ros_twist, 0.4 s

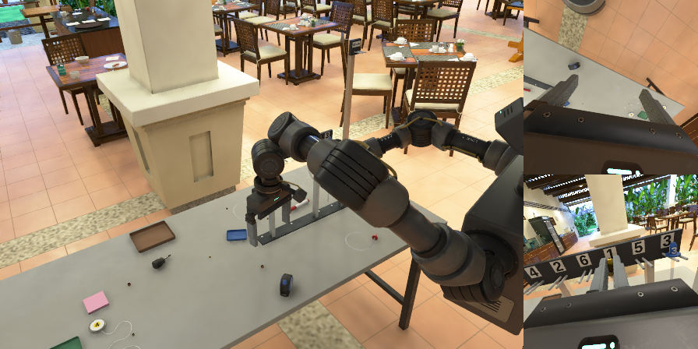R 804 -141 429, 95 -30 3, -30 -95 0, 11. L 509 405 522, 0 0 -100, 0 100 0, 110. Base. Camera -63 988 1194, 61 -60 -53, -72 -69 -4

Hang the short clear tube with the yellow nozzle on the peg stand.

right_twist: {linear: {x: 0.045, y: -0.012, z: -0.016}, angular: {x: 0.00, y: 0.00, z: 0.00}}
right_gripper: {position: 0.000}
left_twist: {linear: {x: 0.000, y: 0.000, z: 0.000}, angular: {x: 0.00, y: 0.00, z: 0.00}}
left_gripper: {position: 0.110}
cmd_vel: {linear: {x: 0.000, y: 0.000}, angular: {z: 0.000}}
